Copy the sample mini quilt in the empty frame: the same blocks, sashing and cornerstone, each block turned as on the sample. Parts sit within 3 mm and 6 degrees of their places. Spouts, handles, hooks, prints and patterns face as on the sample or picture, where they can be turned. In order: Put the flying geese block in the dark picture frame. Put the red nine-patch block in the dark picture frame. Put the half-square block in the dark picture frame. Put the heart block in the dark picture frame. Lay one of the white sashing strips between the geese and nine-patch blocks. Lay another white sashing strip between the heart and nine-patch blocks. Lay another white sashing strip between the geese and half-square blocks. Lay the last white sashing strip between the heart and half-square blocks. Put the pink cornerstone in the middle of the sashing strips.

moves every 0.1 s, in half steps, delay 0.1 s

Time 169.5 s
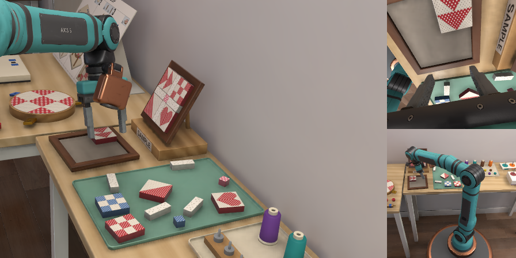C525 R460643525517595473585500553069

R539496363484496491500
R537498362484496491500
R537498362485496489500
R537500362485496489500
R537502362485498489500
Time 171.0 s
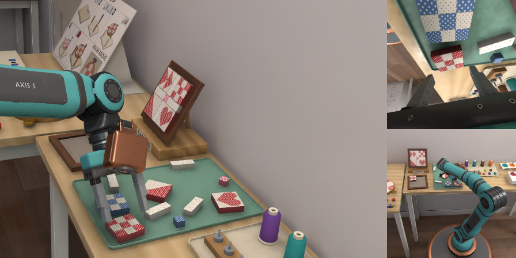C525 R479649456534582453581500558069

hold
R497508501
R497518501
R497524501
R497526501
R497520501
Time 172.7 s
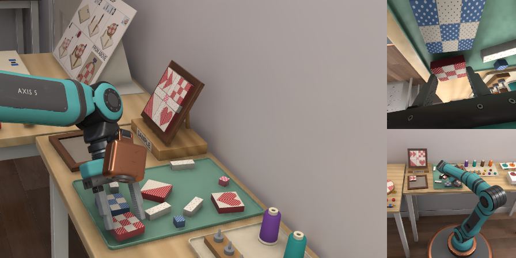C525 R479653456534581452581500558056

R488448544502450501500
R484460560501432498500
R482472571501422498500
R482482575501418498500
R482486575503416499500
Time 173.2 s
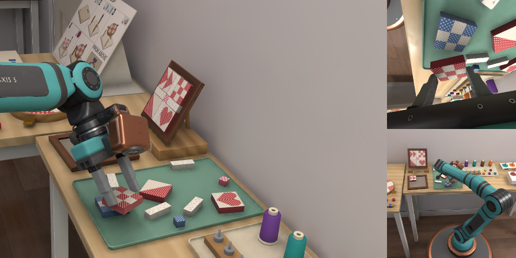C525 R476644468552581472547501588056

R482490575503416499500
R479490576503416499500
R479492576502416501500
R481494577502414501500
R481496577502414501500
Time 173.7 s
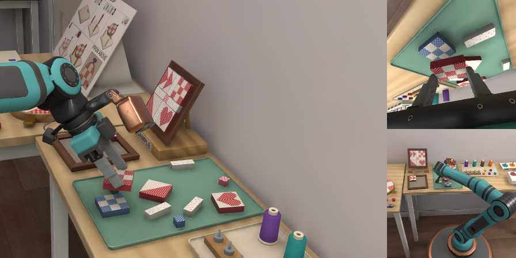C525 R473643482558581503494501600056

R481496577503416499500
R481496577503416499500
R482498575503416499500
R482498575503416499500
R482498575503418499500
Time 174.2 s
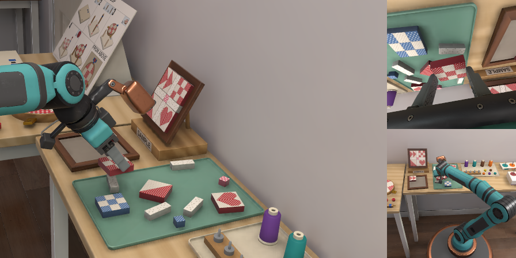C525 R469642498546582535438501579056

R483500576502418501500
R484502574502418501500
R483502576502418501500
R483502576502418501500
R481502577502416501500
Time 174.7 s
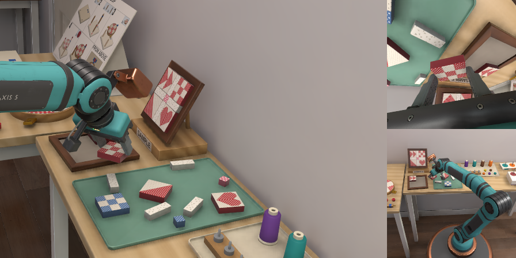C525 R466643513518582555405501531056

R481506577502416501500
R481508577502416501500
R482510575501418503500
R483514569501422503500
R487520555501438503500
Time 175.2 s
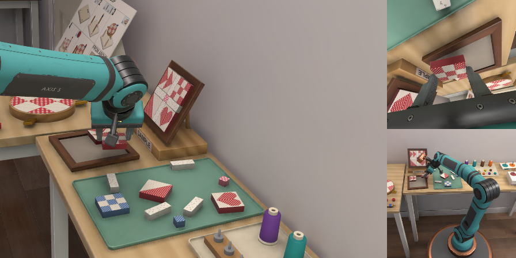C525 R462645530481582554406501467056

R489526538501456503500
R493520519501476503500
hold
R497502501
hold
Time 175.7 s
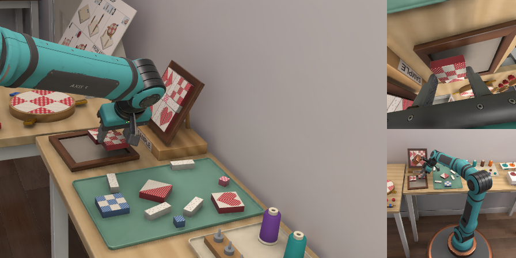C525 R461649536470581550414499449056

hold
R500508500501500498500
R499518502
R499524502
R500522500
R503516499
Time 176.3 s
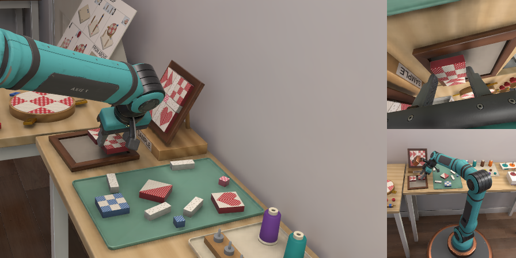C525 R461652536470581550414500449056

R504510498
R504506498
R502504497
hold
hold
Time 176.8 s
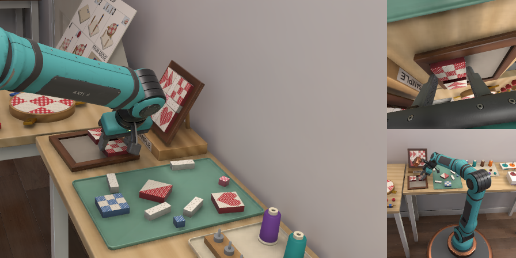C525 R462654536470581550414500449056

hold
R501498498500500500510
R501498498500500500507
hold
hold
R498492496
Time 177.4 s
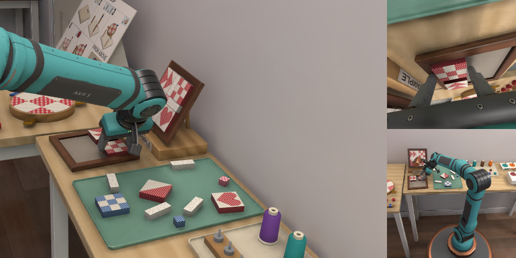C525 R462654536470581550414500449063

R498482496
R502464492500496500500
R509444480500490500500
R525436457500478500500
R546444425500464500500
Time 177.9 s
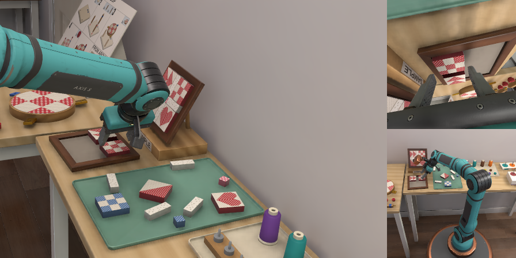C525 R463648534468581549416500446063

R563462400502452501506
R572480385502444501500
R575492379501442503500
R576500378501440503500
R574508381499442502500
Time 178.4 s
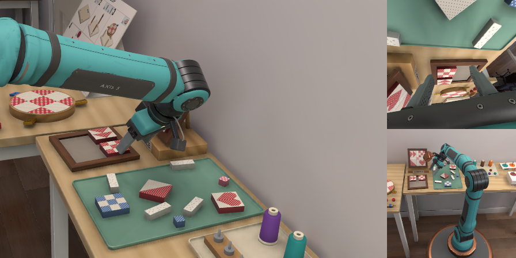C525 R476642514453580536439501420069

R571518386499444502500
R557528403499452502500
R539534433499466502500
R520532461497480501500
hold
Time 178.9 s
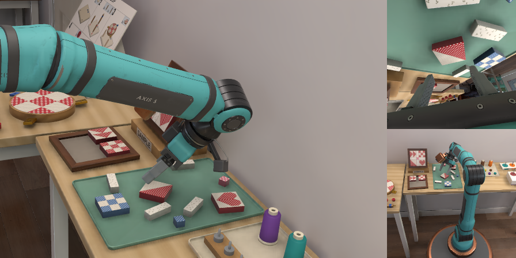C525 R489647494443579519469501405069

hold
R499500497
R499498497500500500500
hold
R498500499
R498508499
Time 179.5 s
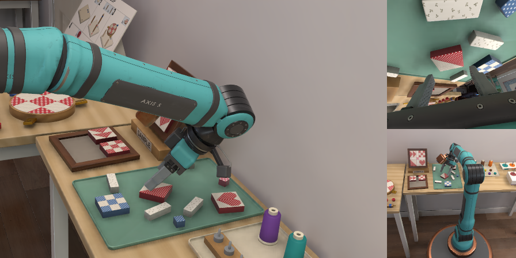C525 R490649493442580517471500404069

R497518498
R497524498
R497526498
R498520499
R498516499
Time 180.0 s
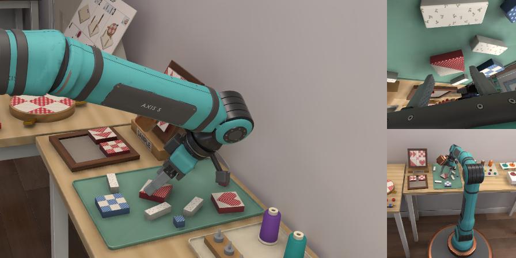C525 R489653493442580517471500404069

hold
R499504497500500500483
hold
R499498497
hold
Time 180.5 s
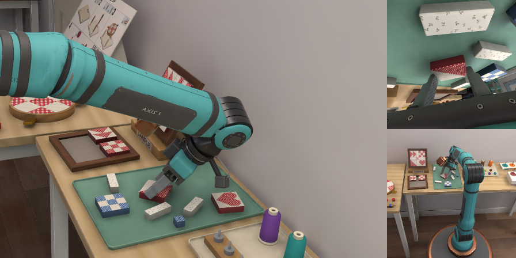C525 R489655493442580517471500404056

R498496499
R498488499
R496474500
R489456507502512501500
R477442519502526501500
R459444534501548498500
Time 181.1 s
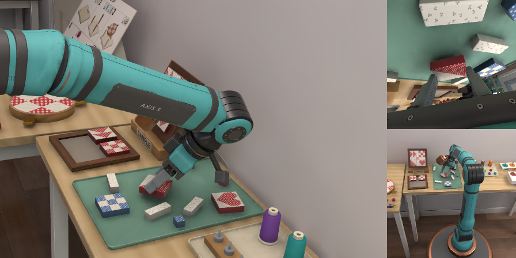C525 R488650494443579520466500406056

R445456547501566498500
R436470553501578498500
R436480558502582501500
R435486559502584501500
R435490559503584499500
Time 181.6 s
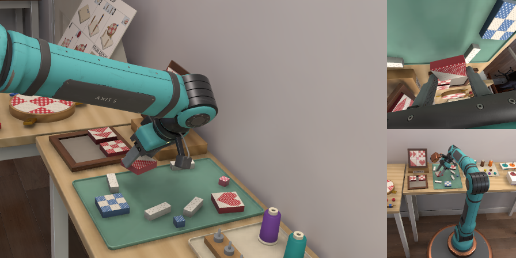C525 R478644504458580543428499431056

R432492560503584499500
R433492558501584498500
R434494557501582498500
R438496554501580498500
R443498550503572499500
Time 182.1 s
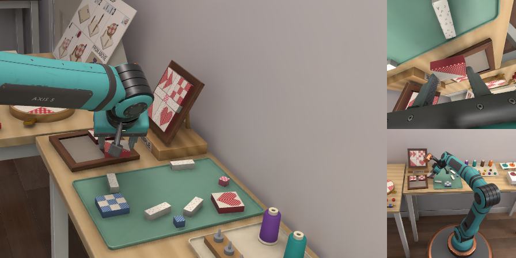C525 R465643516489580558401499483056

R448498546503564499500
R451500543503558499500
R453500540501554498500
R456500539501552498500
R456498539501552498500
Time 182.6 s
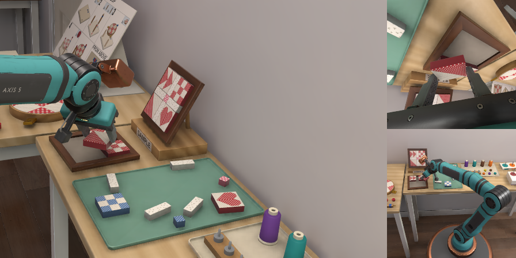C525 R455643526517580557404500528056

R456500539502552501500
R455502541502554501500
R455504541500554500500
R453508544500560500500
R449512547500566500500
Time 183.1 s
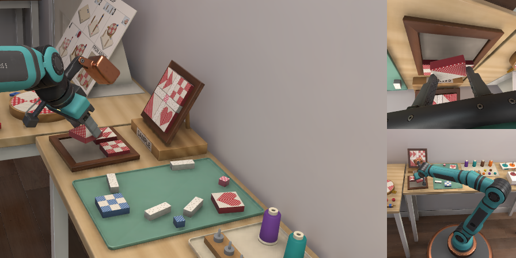C525 R445644535539580546424500565056

R451518543501560498500
R462526533501546498500
R477524519500528500500
R489516507
hold
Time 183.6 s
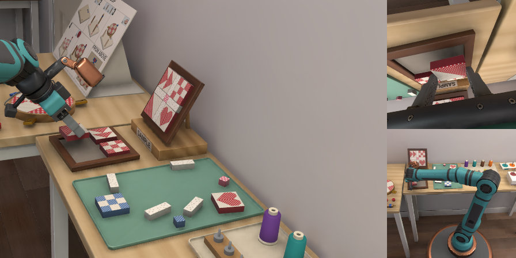C525 R438648542551580532447500585056

hold
hold
hold
R499506497501502498500
R499516497
R499522497
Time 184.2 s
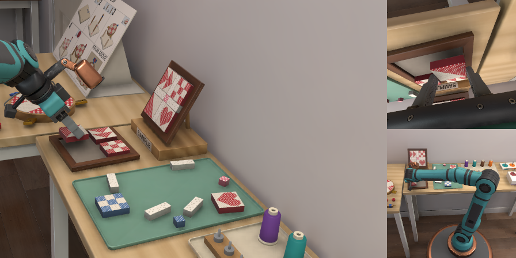C525 R438649542552580531448500586056

R498522499
R496516500502502501500
R491510499
R491504499
R494502499500500500500
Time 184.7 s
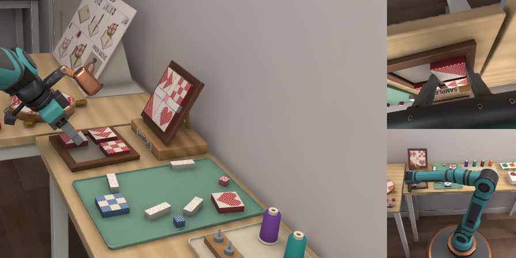C525 R437654542552579531449499586056

hold
R497500498
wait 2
R497498498500500500510
R498498499500500500507
hold
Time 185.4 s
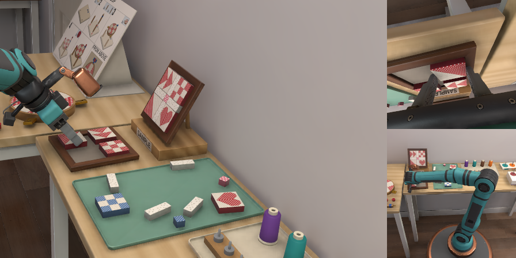C525 R437654542552579531449500586060

hold
R499490497
R498480496
R508464491
R524448482500502500500
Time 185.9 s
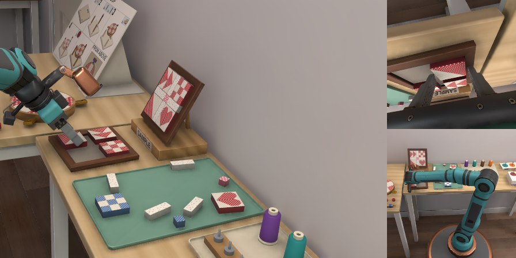C525 R437653542552580531449500586063

R557442466500504500500
R589450448501508498500
R614464432501510498506
R625478425501510498500
R630486421501510498500
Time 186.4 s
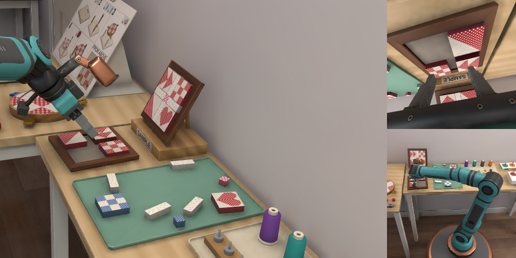C525 R450644535553580529452500588064

R632490422501510498500
R632492422499512497500
R631494423499512497500
R632498422499512497500
R633500423499512497500
